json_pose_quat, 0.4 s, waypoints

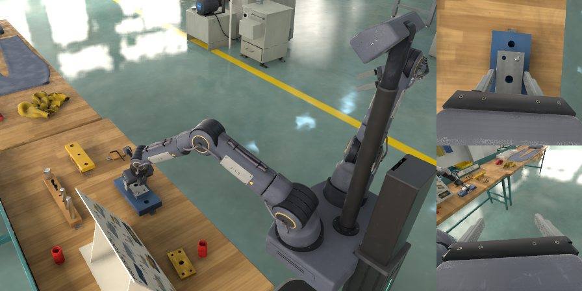R 271 -493 387, 78 45 -43, 50 -86 0, 110. L 695 382 61, 45 -5 -89, -11 -99 0, 63. Base. Camera -373 951 1087, 59 -57 -58, -69 -73 2
{"right": {"position": [0.271, -0.493, 0.387], "rotation": [0.138, -0.817, -0.221, -0.514], "gripper": 0.110}, "left": {"position": [0.695, 0.382, 0.061], "rotation": [0.013, 0.970, -0.054, 0.235], "gripper": 0.063}, "base": [0.000, 0.000, 0.000]}

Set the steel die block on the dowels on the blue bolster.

{"right": {"position": [0.272, -0.493, 0.386]}, "left": {"position": [0.733, 0.377, 0.060]}}
